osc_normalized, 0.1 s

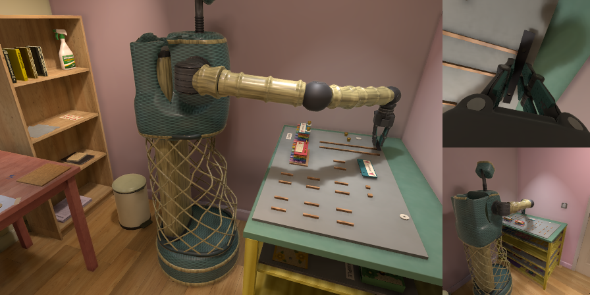R 952 57 74, 1 0 -100, 99 -13 1, 17. Base. Camera 470 -1342 632, -20 88 -43, 97 23 0

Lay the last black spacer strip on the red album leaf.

[-0.048, -0.019, 0.091, 0.000, 0.000, 0.000, 0.85, 0.000, 0.000, 0.000]
